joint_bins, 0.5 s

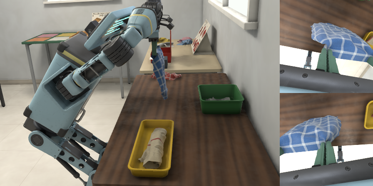R joints 159 22 -82 83 124 -105 66, 471 -70 313, -1 14 -99, 7 -99 -14, 3. L joints 153 21 -71 85 118 -111 79, 466 75 315, 1 -13 -99, 7 -99 13, 2. Torso joints 271. Base. Camera 583 -1496 645, -13 93 -35, 99 11 -6

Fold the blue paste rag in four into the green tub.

138 134 127 147 139 132 153 6 129 130 134 137 136 126 127 7 127 128 128 128
